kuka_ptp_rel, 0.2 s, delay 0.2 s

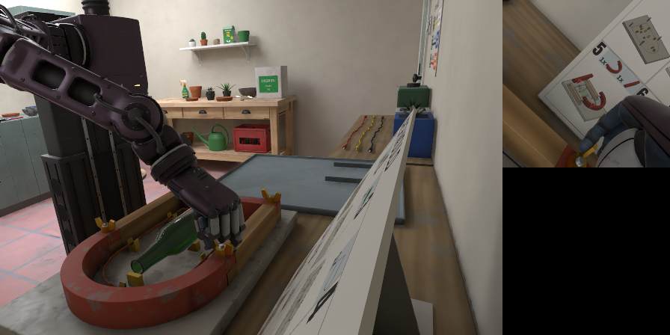R joints 91 44 -121 76 75 -27 36, 616 -239 84, 0 0 -100, 98 20 0, 13, tips 9 21 104, 13 57 105, 5 37 62, -8 33 55, -18 33 50. Torso joints 705. Base. Camera 897 -550 321, -55 78 -29, 83 56 -6

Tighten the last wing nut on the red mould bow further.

PTP_REL {A1 -0.77, A2 -0.67, A3 1.67, A4 1.36, A5 -5.41, A6 -6.42, A7 11.20}
GRIP(0.0)
SET_thumb({thumb_x -0.4, thumb_y -4.5, thumb_z 1.9})
SET_index({index_x -0.6, index_y 3.7, index_z 2.1})
SET_middle({middle_x 0.0, middle_y 0.0, middle_z -1.8})
SET_ring({ring_x 0.0, ring_y 0.0, ring_z -1.3})
SET_little({little_x 0.6, little_y 0.0, little_z -1.4})
